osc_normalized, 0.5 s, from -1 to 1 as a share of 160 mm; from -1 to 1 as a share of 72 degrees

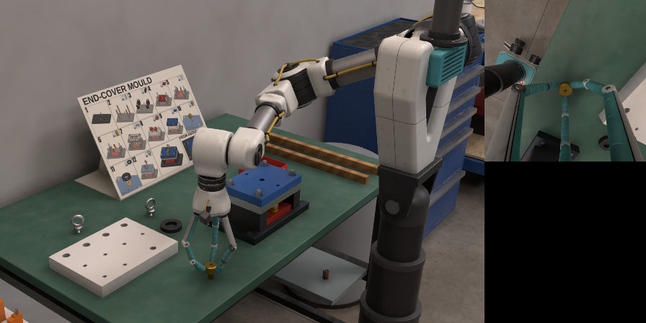R 326 272 885, 0 0 -100, 100 0 0, 24, tips 0 -18 199, 16 10 199, -17 10 199. Base. Camera -484 1256 1735, 54 -73 -42, -79 -61 3

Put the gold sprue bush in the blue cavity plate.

[0.000, -0.003, 0.123, 0.000, 0.000, 0.000, 0.89, 0.000, 0.000, 0.000, 0.000, -0.006, 0.003, 0.000, 0.000, 0.000, 0.000, 0.000, 0.000]
